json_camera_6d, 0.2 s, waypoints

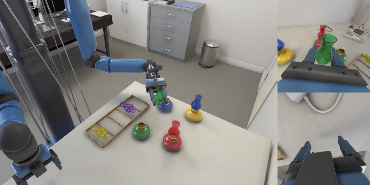R -324 287 595, 0 77 64, -65 49 -58, 94. L 99 41 803, 18 81 -56, -98 12 -14, 46. Base. Camera 654, 0 -77 -64
{"right": {"position": [-0.324, 0.287, 0.595], "rotation": [0.761, 0.413, -0.500, -0.649, 0.487, -0.584], "gripper": 0.094}, "left": {"position": [0.099, 0.041, 0.803], "rotation": [0.044, -0.578, -0.815, -0.983, 0.122, -0.140], "gripper": 0.046}, "base": [0.000, 0.000, 0.000]}

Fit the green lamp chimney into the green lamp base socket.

{"right": {"position": [-0.324, 0.287, 0.595], "rotation": [0.761, 0.413, -0.500, -0.649, 0.488, -0.584], "gripper": 0.094}, "left": {"position": [0.064, 0.069, 0.771], "rotation": [0.010, -0.582, -0.813, -1.000, 0.009, -0.019], "gripper": 0.037}, "base": [0.000, 0.000, 0.000]}
